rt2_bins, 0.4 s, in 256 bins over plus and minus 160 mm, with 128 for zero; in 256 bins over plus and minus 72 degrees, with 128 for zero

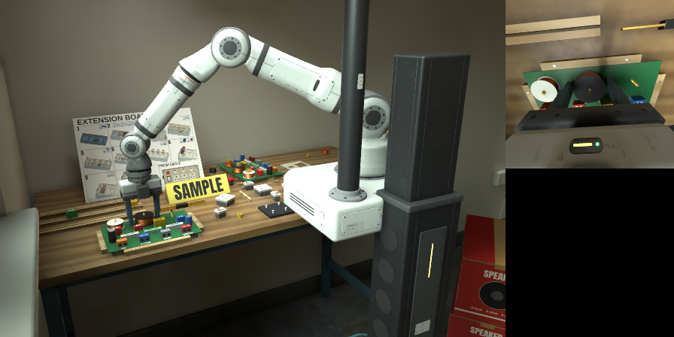R 309 582 28, 0 -1 -100, 5 -100 1, 66. Base. Camera -860 716 544, 88 -36 -31, -39 -92 -2

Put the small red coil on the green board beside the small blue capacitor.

0 129 127 143 128 128 128 103 128 128 128
